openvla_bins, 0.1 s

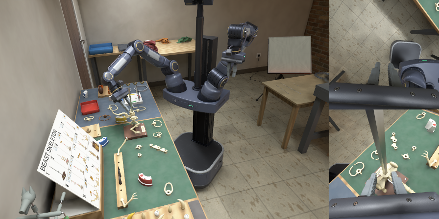R -216 -10 1346, 59 80 6, -54 45 -71, 34. L 362 -192 1186, 5 86 51, -80 -28 54, 18. Base. Camera 849, -5 -86 -51

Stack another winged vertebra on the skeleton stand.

130 121 135 132 143 142 78 128 128 128 128 128 128 41 128 128 128
